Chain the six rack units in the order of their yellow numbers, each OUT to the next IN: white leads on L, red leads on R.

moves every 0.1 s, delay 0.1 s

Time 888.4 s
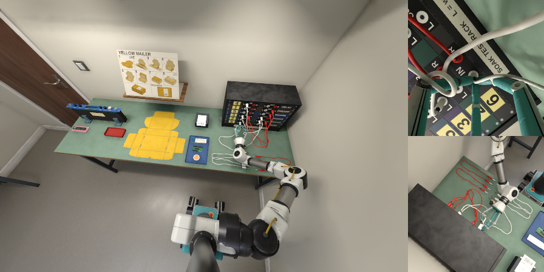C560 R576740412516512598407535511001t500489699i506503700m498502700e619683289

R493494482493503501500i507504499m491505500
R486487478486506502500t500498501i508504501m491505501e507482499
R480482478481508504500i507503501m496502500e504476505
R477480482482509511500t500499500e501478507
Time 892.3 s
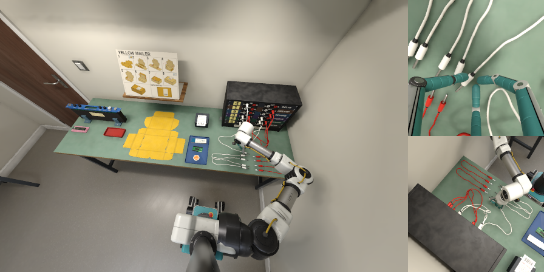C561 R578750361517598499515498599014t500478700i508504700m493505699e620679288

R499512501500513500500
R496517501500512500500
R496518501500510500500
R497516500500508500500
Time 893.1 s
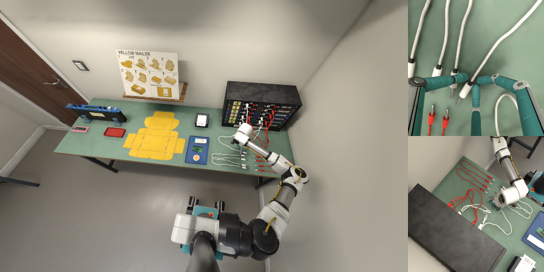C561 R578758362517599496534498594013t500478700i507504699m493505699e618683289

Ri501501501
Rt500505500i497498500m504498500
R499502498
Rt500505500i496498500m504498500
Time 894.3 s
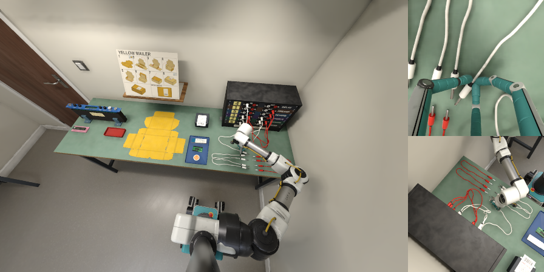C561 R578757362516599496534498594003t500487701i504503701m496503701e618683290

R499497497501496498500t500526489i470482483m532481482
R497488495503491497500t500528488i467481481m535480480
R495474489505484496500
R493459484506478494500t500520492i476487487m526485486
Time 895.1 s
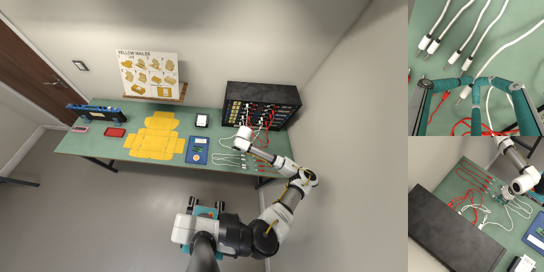C561 R577739356525596511498489599001t500488700i503501700m496503701e624676285

R519418501496460487500e513446492
R528421514493459487500e509443492
R536431530490459487500e504450495
R543441544488459487500
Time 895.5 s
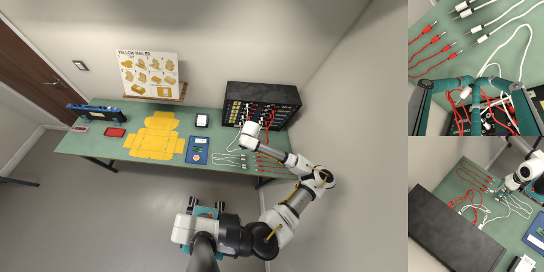C561 R584714358531593520455496589001t500488700i503501700m496503701e628660283

R547458555485459488500t500515495i482490492m520488490
R549472563483458488500t500518494i479488490m523486488
R548489564482458489500t500520492i476487488m526485486
R544502561482459490500t500522491i473485486m529483484
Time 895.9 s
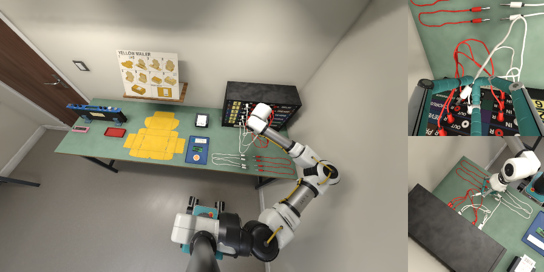C561 R599701376533592519421516559000t500488700i503501700m496503701e626649286

R534512550483462491500t500525490i470483484m532481482e478497524
R525516538485467493500t500527488i467482481m535480479
R514513526488474494500
R508509516491481496500
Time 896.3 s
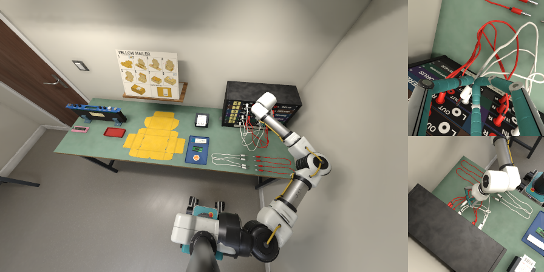C561 R610704390534593515407531520000t500489699i503501700m496503701e619647293

R502504509495488497500t500520493i476486488m526484486
Rt500513496i484491493m518489491
hold
hold
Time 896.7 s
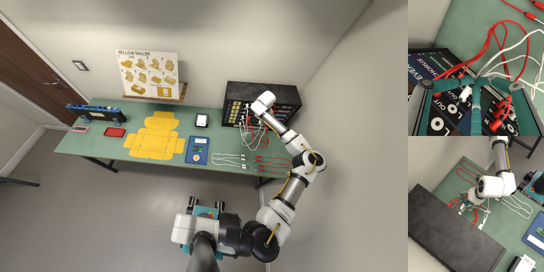C561 R611706394535593513406534505000t500488700i503501700m496503701e615647297

hold
R500500502502501500500
R500500505504503500500
R501500508
R500499510
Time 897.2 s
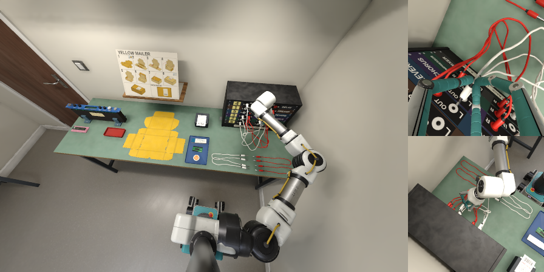C561 R612706395535593515406534507000t500488700i503501700m496503701e615647297

R500499511
R499498510
R499498507
R499498503
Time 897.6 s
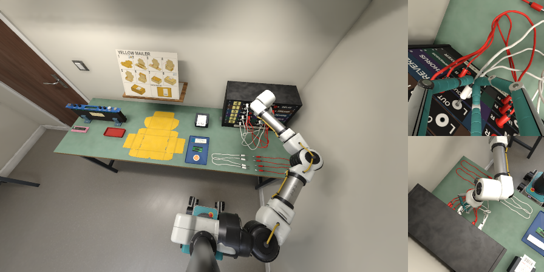C561 R612707398535592516406534509000t500488700i503501700m496503701e613648298

hold
hold
hold
R499498503499501500500
R500498507500500500500
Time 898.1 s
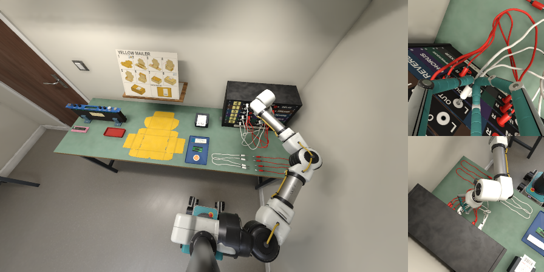C561 R612706399535592516406534509000t500488700i503501700m496503701e613648299

R500499507505499499500
R500499505513496498500
R500500501522493498500t500516494i480489491m521487489
R500501496528490497500t500519493i477488489m525485487
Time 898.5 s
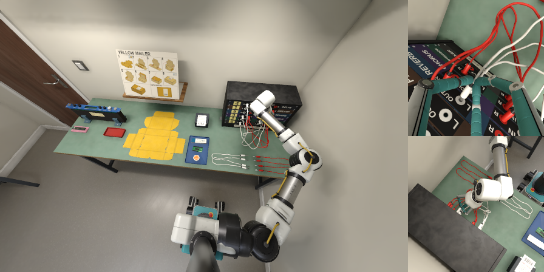C561 R613706402536591522407535509000t500488700i503501700m496503701e614648299

R499502493532488497500t500521492i474486487m527483485
R499502493535488497500t500523491i472484485m530481483e547525438
R499504494535487497500t500526489i469483482m533480480
R499504495536487497500i467482481m534479479
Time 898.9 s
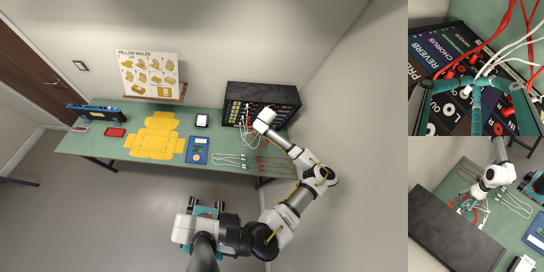C561 R614707402535576554407535511000t500489700i503501700m497504701e628655284

R499504495536487497500t500526489
R498504496535487497500
R498504497530488497500
R498503499525490497500t500521492i474486487m527482485
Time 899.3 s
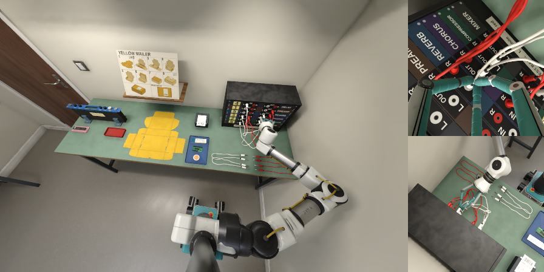C560 R613708403528550582407534512000t500489699i503501699m497504701e637665267

R498502500521491497500t500515494i480489491m521486489
R498502500520492497500t500510497i487493495m514490493
R498502501521492497500t500509497i489494496m512491494
R499503501522492497500t500509498
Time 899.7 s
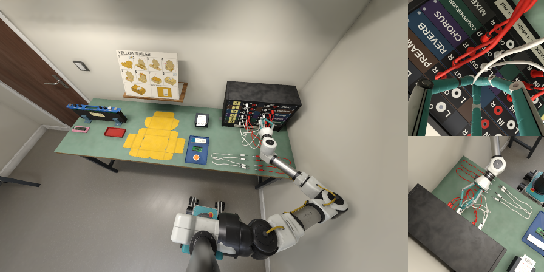C560 R613707403522529593407534512001t500488699i503501700m497504701e639672258

R499503504517493498500t500510497i488493495m513491494
R498502507i487493495m514490493
R498500510t500511496i486492494m516490492
R499498514t500512496i484491493m517489492
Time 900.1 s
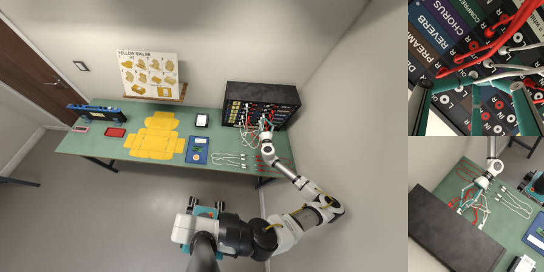C560 R612708403517513598407534512001t500488699i503502700m496503701e639679254

R501498517t500514496i483491493m519489492e497500511
R502497519t500515495i482490492m520488491
R502497521t500516495i480489491m521487490
R501497516t500517495i479488491m522486489
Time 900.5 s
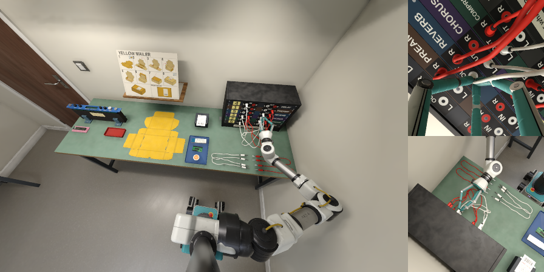C560 R613708407516511598407534511001t500488699i504501699m496503700e638679257

Rt500518494i477488490m523486489
Rt500519494i476487489m525485488
Rt500520493i475486488m526484487
Rt500521492i474485487m527483486
Rt500522492i472485486m528483485
Rt500523491i471484485m530482484
R500497510t500521492i474486487m526484486
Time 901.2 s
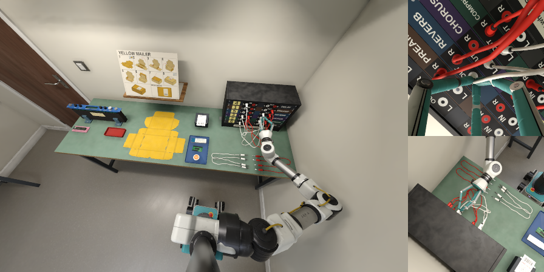C560 R613708408516511598407534511000t500489699i504501699m497503700e638679259

R499497503t500512496i487493493m513492493
R497495496498501500500t500501500i503502499m497501499
R493493490495502500500t500497501i508505501m491504500
R488488484490504501500i510505501m491503500
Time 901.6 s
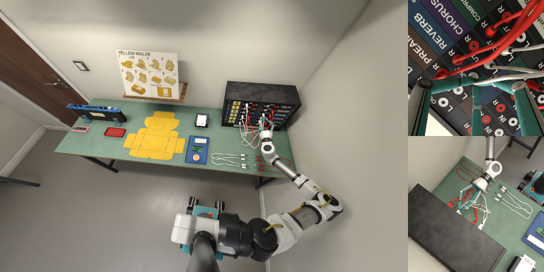C560 R613708406516512598407534511003t500489699i504503698m496504699e638678256

R481482479483506502500t500497501
R478477476480508506500i502501500m498501500
R476475473480509513500t500501500
R475473467481512521500t500501500
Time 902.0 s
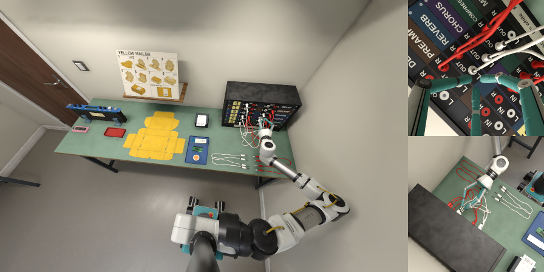C561 R609704400521526594406533512017t500485700i513508699m487507699e640673255

R473468456482516527500
R467469446481520532500e501472505
R462477439480524534500e500474508
R457493437479527534500e496479516
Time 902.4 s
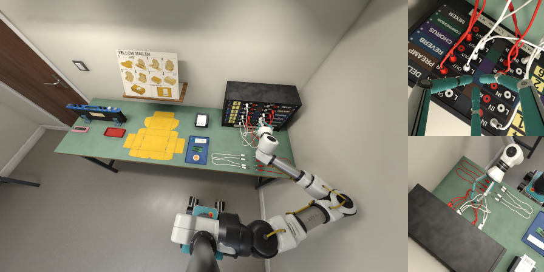C561 R601695385525552581403507525016t500486700i512507699m487507699e640665257

R455512440479531533500e493488523
R456532447479534531500
R459549457480536528500
R464562467480538525500
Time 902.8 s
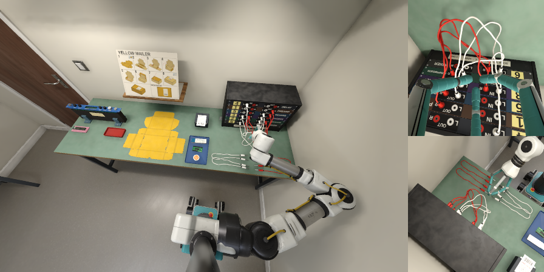C561 R587701366524577559419482556016t500486700i512507699m487507699e639660263

R470572476481540523500
R475576483482541520500e480526531
R480578489482542517500e479528529
R486573494483540513500e479527526
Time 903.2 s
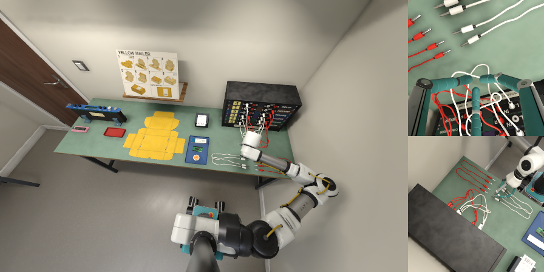C561 R578725356522592531456481588016t500486700i512507699m487507699e633666275

R490564498485537510500
R494550500488531507500
R496536501491525505500
R498522501494517503500
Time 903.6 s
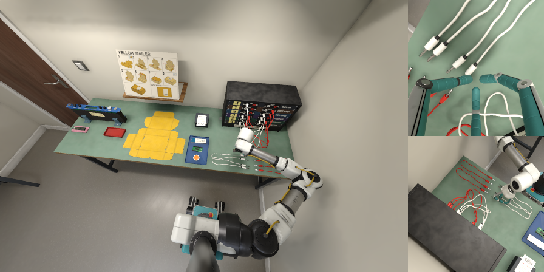C561 R575745354519598507495494600016t500486700i512507699m487507699e626675283

hold
hold
hold
R499499499
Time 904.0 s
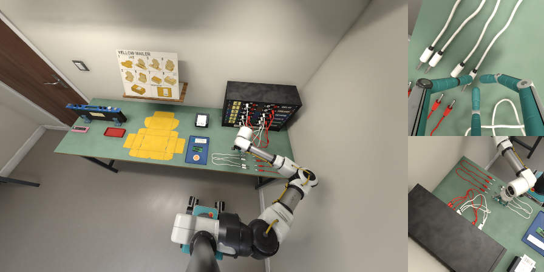C561 R575750354518598501506498600016t500486700i512507699m487507699e624677285

hold
Rt500492499i495497500m505497500
hold
Rt500493500
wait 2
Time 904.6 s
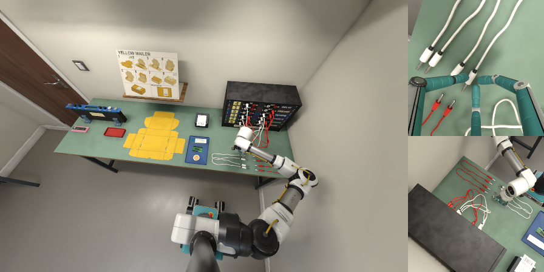C561 R575750354518598501506498600014t500478699i507504699m492504699e624677285

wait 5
R496504499
R493510500
R491517500
R492519500
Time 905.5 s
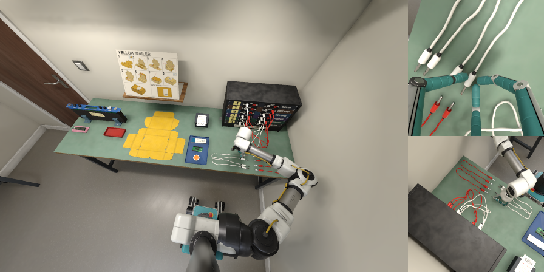C561 R574752354518598501506498600014t500477700i507504699m492504699e623678285

R494518500
R495515500
hold
R498505499
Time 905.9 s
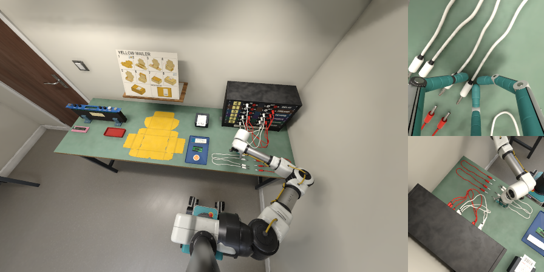C561 R572758354518598501506498600014t500477700i507504699m492504699e622681286

Rt500501500
Ri501501501
Rt500501500i502501502
Ri503501502
Rt500505500i497498500m504498500
Ri496497500
